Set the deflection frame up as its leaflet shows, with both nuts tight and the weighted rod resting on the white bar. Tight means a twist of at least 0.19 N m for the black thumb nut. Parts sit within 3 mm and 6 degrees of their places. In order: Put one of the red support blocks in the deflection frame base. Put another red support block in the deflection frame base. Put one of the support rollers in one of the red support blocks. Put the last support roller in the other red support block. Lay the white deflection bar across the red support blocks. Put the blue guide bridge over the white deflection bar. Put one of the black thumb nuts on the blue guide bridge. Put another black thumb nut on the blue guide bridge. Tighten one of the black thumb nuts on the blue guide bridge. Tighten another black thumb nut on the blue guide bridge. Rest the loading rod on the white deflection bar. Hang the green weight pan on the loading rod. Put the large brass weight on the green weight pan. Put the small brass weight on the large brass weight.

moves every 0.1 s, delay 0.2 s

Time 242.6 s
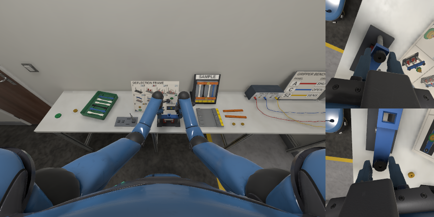C554 R536695373500600499442500581036e548640294 L493695373500600500442500581036e466636298 E500554

hold
R500500499500517500500 L500500500500517500500
R500500499500541500500 L500500500500541500500
R499500499500550500500 L501500500500550500500
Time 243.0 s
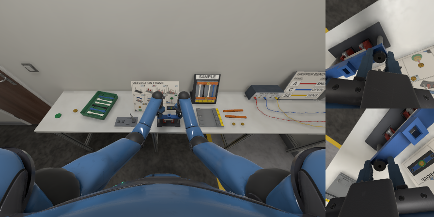C554 R536695373500600500424500565025e548641294 L493695373500600500424500565025e466636298 E500554

R499500499500551500500 L501500500500552500500
R499500499500552500500 L501500499500552499500
R499500499500552500500 L501500499500551499500
R499500499500551501500 L501500499500552500500
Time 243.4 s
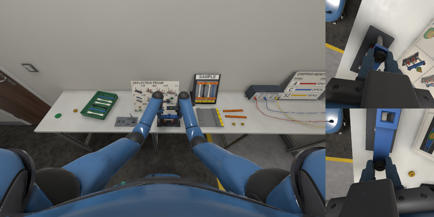C554 R536695373500600500490500599025e548641294 L493695373499600500490500600025e466636298 E500554

R499500499500551501500 L501500498500552500500
R500500499500552500500 L501500498500552499500
R500500499500552500500 L501500498500552499500
R499500499500551500500 L501500497500551500500
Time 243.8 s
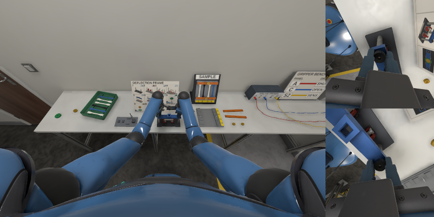C554 R536695373500600500571500570025e548641294 L493695374500600500572500570025e466636298 E500554

R499500499500551500500 L500500497500551500500
R499500499500552501500 L500500497499552500500
R499500499500552501500 L500500497499552500500
R499499499500551500500 L500500497499551500500
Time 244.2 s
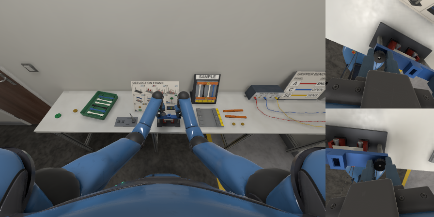C554 R536695373500600500600500498025e547641294 L493695374500600501600500498025e466636298 E500554

R499499499500551500500 L499499497499551500500
R499499499500552500500 L499499497500552500500
R499499499500552500500 L499499497500552500500
R499499499500551500500 L498499497500551500500
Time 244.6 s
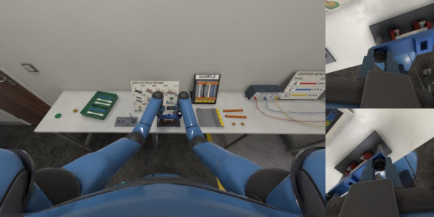C554 R536695373500600500568500427025e547640294 L493695374500600501568500427025e466636298 E500554

R499499499500552500500 L498499498500552500500
R499499499500552500500 L498499498500552501500
R499499499500551500500 L498499498500551501500
R499499499500551500500 L498499499500551500500
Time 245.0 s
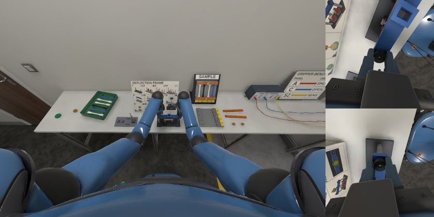C554 R536695373500600500506500400025e547640294 L494695373501600500505500400025e466636298 E500554

R499499499500552500500 L498499499500552500500
R499499499500552500500 L498499499501552500500
R499499499500548500511 L498499499501548500511
R499499499500532500500 L498499500501532500500
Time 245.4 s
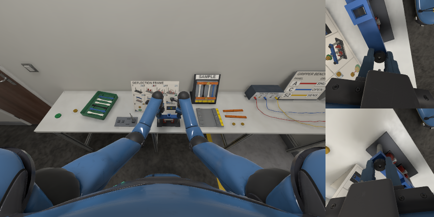C554 R536695373500600500433500426025e547641294 L494695373500600500432500426025e466636298 E500554

R499499499500515500500 L498499500500515500500
R499499500500506500500
hold
R500500500 L500500500501500500500
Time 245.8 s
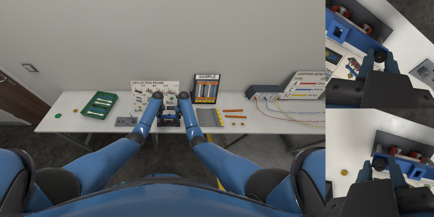C554 R536695373500600500409500459036e547641294 L493695373500600500408500460033e466636299 E500554

hold
L501500499500500500500
hold
hold
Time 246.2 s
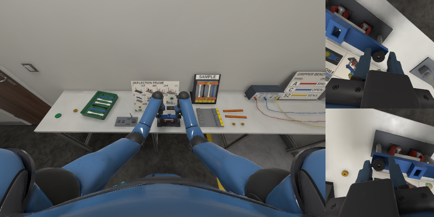C554 R536695373500600500408500460036e548640294 L493695373500600500408500460036e466636298 E500554

hold
R500500500500478500500 L499499500500478500500
R500500500500455500500 L500499500500456500500
R500499500500449500500 L500500500500449500500
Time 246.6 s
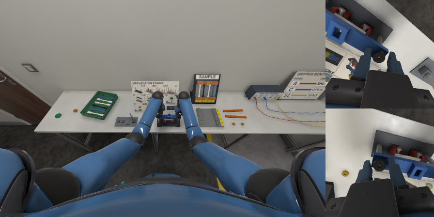C554 R536695373500600500415500448036e548640294 L493695373500600500415500448036e466636298 E500554

R500499499500449500500 L500500500500448500500
R500499499500448500500 L500500500499448500500
R500500500500448500500 L500499500499449500500
R500500500500449500500 L500499500500449500500
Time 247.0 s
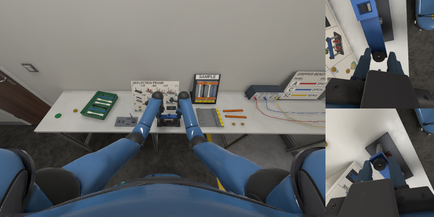C554 R536695373500600500478500402036e548640294 L493695373500600500478500402036e466636298 E500554

R500500500500449500500 L500500500500449500500
R500500500500448500500 L500500499500448500500
R500499500500448500500 L500499499500448500500
R500499499500449500500 L500500499499449500500
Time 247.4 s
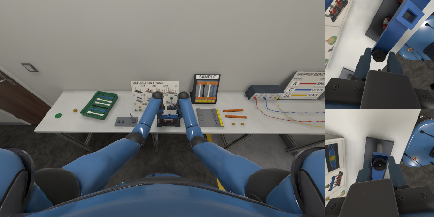C554 R536695373500600500554500416036e548640294 L493695373500600500554500416036e466636298 E500554

R500500499500449500500 L500500500499449500500
R500500500500448500500 L500499500500448500500
R500500500500448500500 L500499500500448500500
R500500500500449500500 L500500500500449500500
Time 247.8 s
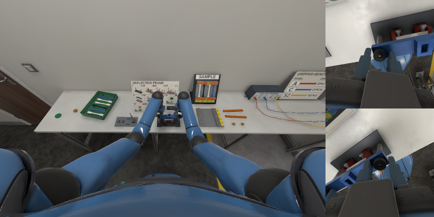C554 R536695373500600500600500490036e548641294 L493695373500600500599500490036e466636298 E500554

R500500500500449500500 L500500500500449500500
R500499500500449500500 L500500500499448500500
R500499499500448500500 L500500500499448500500
R500499499500448500500 L500499500500449500500
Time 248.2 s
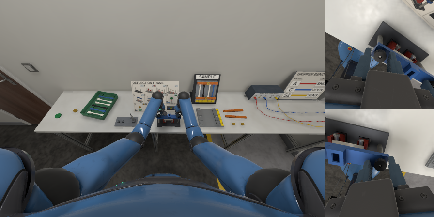C554 R536695373500600500577500564036e548641294 L493695374500600500577500564036e466636298 E500554

R500500500500449500500 L500500499500449500500
R500500500500449500500 L500500499500448500500
R500500500500448500500 L500500499500448500500
R500499500500448500500 L500499500500449500500
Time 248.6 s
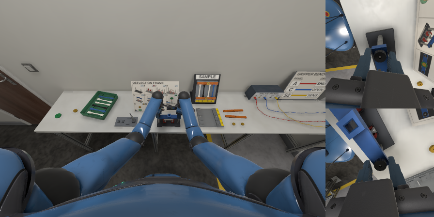C554 R536695373500600500518500598036e548641294 L493695373500600500518500598036e466636298 E500554

R500499500500449500500 L500499500500449500500
R500500500501449500500 L500499500500448500500
R499500499501451500464 L500500500500451500464
R499499499500467500500 L500500500500468500500
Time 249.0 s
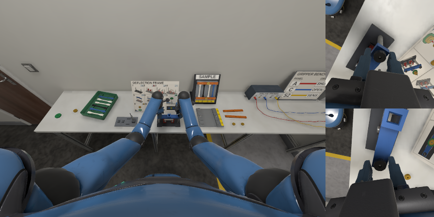C554 R536695373500600500435500576036e548641294 L493695373500600500435500576036e466636298 E500554

R500500500500489500500
R500500500500518500500 L500499500500517500500
R500500499500541500500 L500499500500541500500
R500499500500550500500 L500499500500551500500
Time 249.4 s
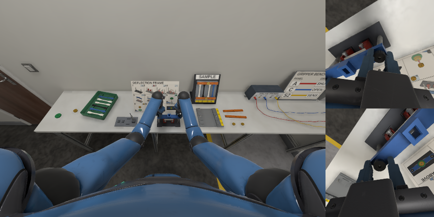C554 R536695373500600500429500571025e548641294 L493695373500600500429500570025e466636298 E500554

R500499500500551500500 L500499499500552500500
R500499499500551500500 L501499499500551500500
R500499499500552500500 L501499499500551500500
R500499499500552500500 L501499499500552500500
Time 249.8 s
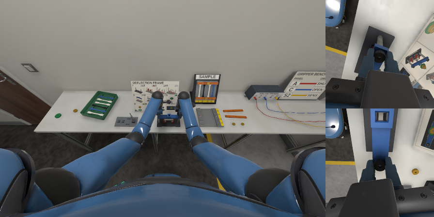C554 R536695373500600500499500600024e548641293 L493695373500600500500500600025e466636298 E500554

R500499499500551500500 L501499498500552500500
R500499499500551500500 L500499498500551500500
R500499499500552500500 L500499498500552499500
R500499499500552500500 L500499498500552499500
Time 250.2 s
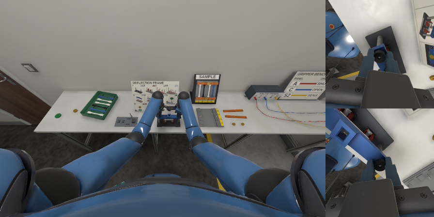C554 R536695373500600500578500563024e548641293 L493695373499600500578501563025e466636298 E500554

R500499499500552500500 L500499498500551499500
R500499498500552500500 L500499497500551500500
R499499498500551500500 L500499497500552500500
R499499498500551500500 L500499497500552500500
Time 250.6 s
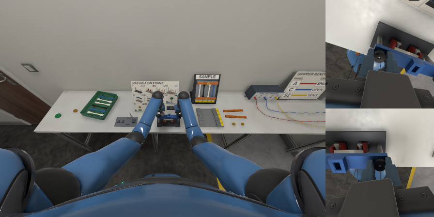C554 R536695373500600500599500488024e547641293 L493695373500600500599500488025e466636298 E500554

R499499498500552501500 L499499497500552500500
R499499498500552500500 L499499497500552500500
R499499499500551500500 L499499498500551500500
R499499499500551500500 L499499498500551500500
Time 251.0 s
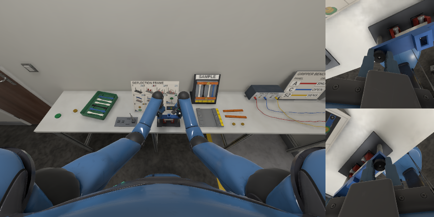C554 R536695373500600500561500421024e547640294 L493695373500600500561500420025e466636298 E500554

R499499499500552500500 L499499498500552500500
R499499499500552500500 L498499498500551500500
R499499499500551500500 L498499498500551500500
R498499499500551500500 L498499499500552500500
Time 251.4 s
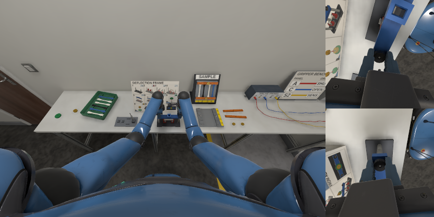C554 R536695373500600500496500400024e547640294 L494695373500600500496500400025e466636298 E500554

R499499499500552500500 L498499499500552500500
R499499499500552500500 L498499499500551500500
R499499499500548500512 L498499499500548500511
R499499500500532500500 L499499499501532500500
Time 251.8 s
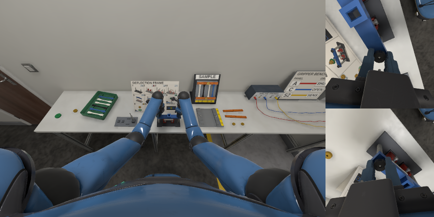C554 R536695373500600500420500440024e547641294 L493695373500600500420500440025e466636298 E500554

R499499500500515500500 L499499500501515500500
R499499499500505500500 L499499500500505500500
hold
hold
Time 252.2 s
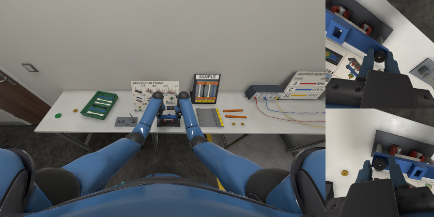C554 R536695373500600500409500460036e548640294 L494695374500600500408500460036e466636298 E500554

R500500500500500500500
hold
hold
R500499500
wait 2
R500500500500478500500 L500499499500478500500
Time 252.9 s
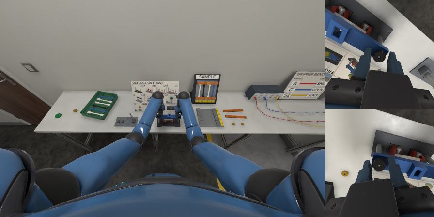C554 R536695373500600500409500460036e548640294 L494695373500600500409500459036e466636298 E500554

R500500500500456500500 L500499499500456500500
R500500500500449500500 L500500500500450500500
R500499499500448500500 L500500500500449500500
R500499499500448500500 L500499500500448500500
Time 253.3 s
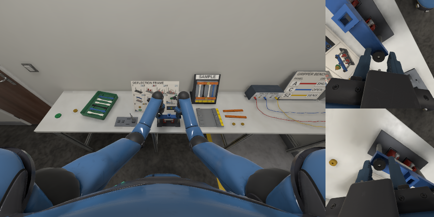C554 R536695373500600500450500413036e548640294 L493695373500600500450500414036e466636298 E500554

R500500500500449500500 L500500500500448500500
R500500500500449500500 L500500500500449500500
R500500500500449500500 L500499500499449500500
R500500500500449500500 L500499500499448500500
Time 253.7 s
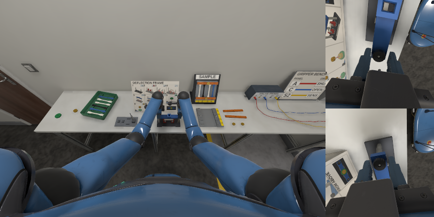C554 R536695373500600500518500402036e548640294 L493695373500600500517500401036e466636298 E500554

R500500500500448500500 L500500500500448500500
R500500499500448500500 L500500499500449500500
R500499499500448500500 L500500499500449500500
R500499500500449500500 L500500500500448500500
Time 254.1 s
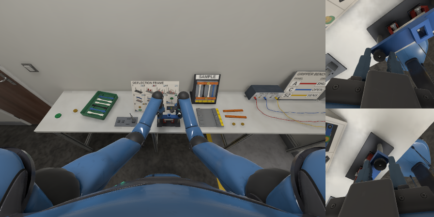C554 R536695373500600500583500444036e547641294 L493695373500600500582500443036e466636298 E500554

R500500500500449500500 L500500500500448500500
R500500500500448500500 L500499500500449500500
R500500500500448500500 L500500500499449500500
R500500500500449500500 L500500499499449500500
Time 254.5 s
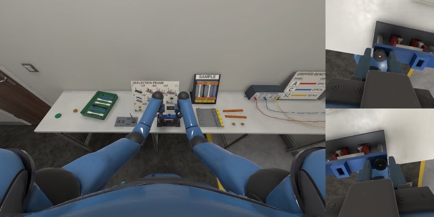C554 R536695373500600500598500520036e548641294 L493695373500600500598500519036e466636298 E500554

R500500499500449500500 L500500499500448500500
R500499499500449500500 L500500499500448500500
R500499500500448500500 L500499500500449500500
R500500500500448500500 L500499500500449500500
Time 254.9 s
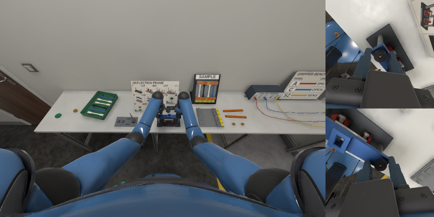C554 R536695373500600500555500584036e548641294 L493695373500600500554500584036e466636298 E500554

R500500500500449500500 L500500500500448500500
R500500500500449500500 L500500500500449500500
R500500500500448500500 L500500500500449500500
R500500499501449500500 L500500500500448500500
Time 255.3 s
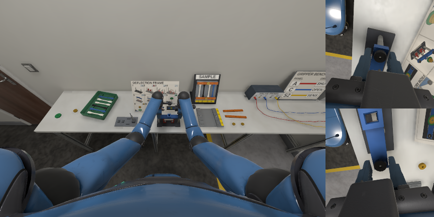C554 R536695373500600500478500598036e548640294 L493695373500600500479500598036e466636298 E500554

R500499499501452500464 L500500500500451500464
R500499500500467500500 L500499499500468500500
R500500500500489500500
R500500500500517500500 L500500500500516500500
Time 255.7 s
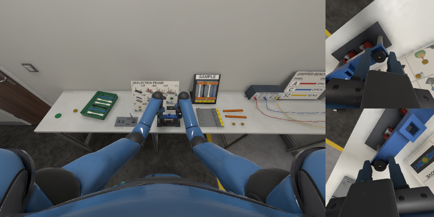C554 R536695373500600500422500563036e548641294 L493695373500600500422500563030e466636298 E500554

R500500500500539500500 L500500500500539500500
R500500500500548500500 L500500500500549500500
R500500500500550500500 L501500500500550500500
R500500500500550500500 L501500499500550500500
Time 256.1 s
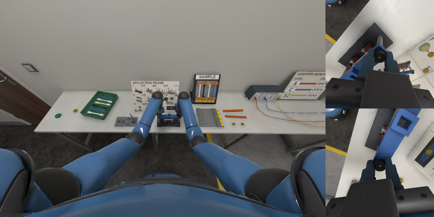C554 R536695373500600500468500595024e548641294 L493695374500600500469500595025e466636298 E500554

R500500499500550500500 L501500499500550500500
R500500499500550500500 L501500499500550500500
R500500499500550500500 L501500498500550500500
R500500499500550500500 L501500498500550500500
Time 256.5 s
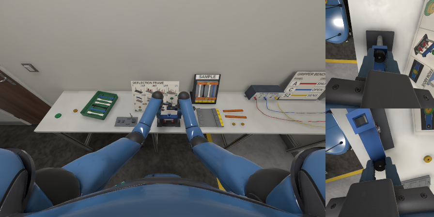C554 R536695373500600500544500590024e548641294 L493695374500600500543500590025e466636298 E500554

R500500499500550500500 L501500498500550500500
R500499499500550500500 L501500498500550499500
R500499499500550500500 L500500498500550499500
R500499498500550500500 L500500497500550499500
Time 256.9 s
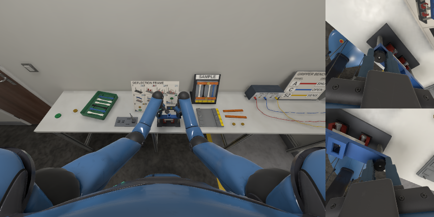C554 R536695373500600500594500535024e548641294 L493695374500600500594500534025e466636298 E500554

R499499498500550500500 L500500497500550500500
R499499498500551500500 L500500497500550500500
R499499499500551500500 L499500498500551500500
R499499500500551501500 L500500500500551499500
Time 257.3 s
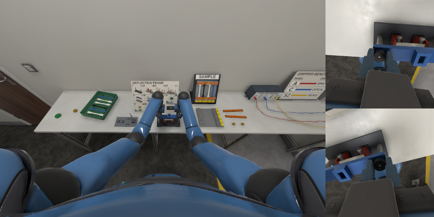C554 R536695373500600500595500469025e547641294 L493695373499600500595501469024e466636298 E500554

R500500501500552501500 L500500500500551500500
R500500501500551500500 L500500500500551500500
R500500500500547500500 L500500499500548500500
R500500500500530500500 L501500499500529500500
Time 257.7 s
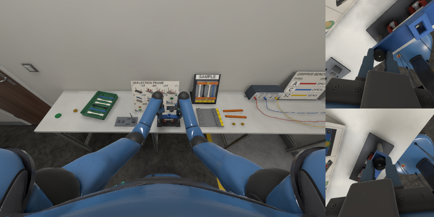C554 R536695373500600500539500408025e548640294 L493695374500600500538500407025e466636298 E500554

L501499499500510500500
R500499500500502500500
hold
hold
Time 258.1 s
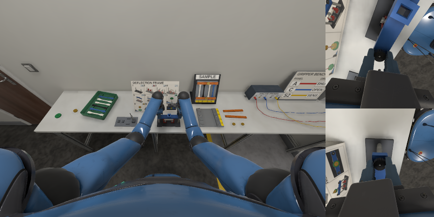C554 R536695373500600499522500402024e548640294 L493695373500600500523500403024e466636298 E500554

R501499500500518500500 L501499499500519500500
R501499500500536500500 L501499499500538500500
R500499499500542500500 L501500499500543500500
R500499499501541500500 L500500499500540500500
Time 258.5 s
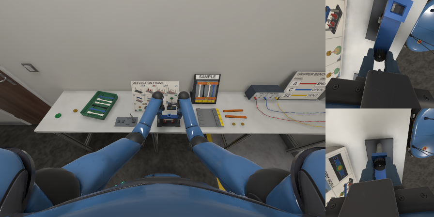C554 R536695373500600499496499400025e548640294 L493695373500600500495500400025e466636298 E500554

R500500499500526500500 L500500499500525500500
hold
hold
hold
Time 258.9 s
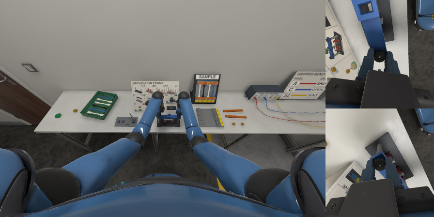C554 R536695373500600500458500409024e548640294 L493695374500600500459500409025e466636298 E500554

R500500499500517500500 L500499499500517500500
R500500499500533500500 L500499499500533500500
R500500499500538500500 L500499499500538500500
R500500499500535500515 L499499499500535500515
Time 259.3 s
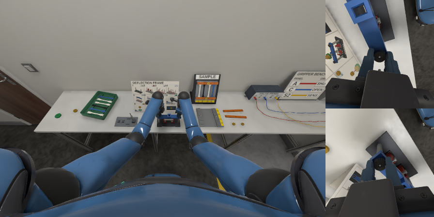C554 R536695373500600500438500422025e548641294 L494695373500600500437500422025e466636298 E500554

R499499499500522500500 L499500499500522500500
L499500499500508500500
hold
hold
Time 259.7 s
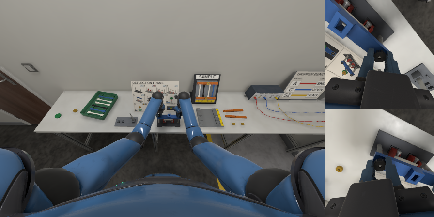C554 R536695373500600500416500446037e547641294 L493695373500600500415500447037e466636298 E500554

L500499500
hold
R501500500
hold
hold
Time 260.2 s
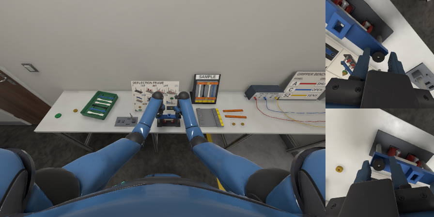C554 R536695373500600500415500447040e548641294 L493695373500600500415500447040e466636298 E500554

hold
R502492496500498500500 L499488499
R506486492500495500500 L498477499500499500490
R512489483500491500500 L494477499500493500500
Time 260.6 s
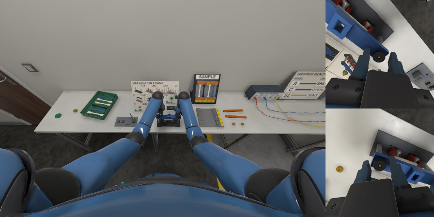C554 R536695373500600500416500446040e548641293 L493695373500600500415500447040e466636298 E500554

R517496474500486500500 L490482498500486500500
R521500469500483500500 L487488497499483500500
R522500469500482500500 L485494497499482500500
R522500469500482499500 L485498498500481500500
